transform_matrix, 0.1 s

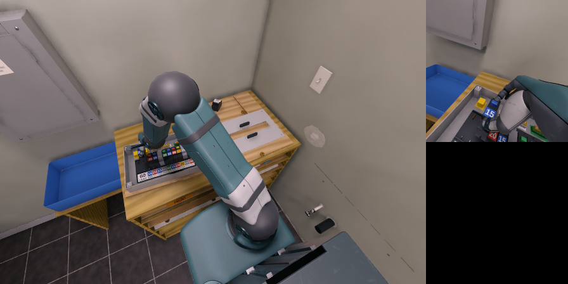R 576 274 170, 4 43 -90, 100 -9 0, 26, tips 17 18 124, 15 74 125, 6 45 63. Base. Head -24 54. Camera 7 143 870, 54 -24 -81, -41 -91 0
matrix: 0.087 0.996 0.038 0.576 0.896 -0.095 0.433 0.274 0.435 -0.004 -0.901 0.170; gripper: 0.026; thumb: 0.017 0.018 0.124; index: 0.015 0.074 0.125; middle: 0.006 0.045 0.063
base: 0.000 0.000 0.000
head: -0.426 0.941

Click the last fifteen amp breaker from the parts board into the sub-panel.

matrix: 0.075 0.997 0.037 0.574 0.894 -0.084 0.439 0.280 0.441 0.001 -0.898 0.125; gripper: 0.011; thumb: 0.018 0.029 0.122; index: 0.016 0.064 0.123
head: -0.425 0.940
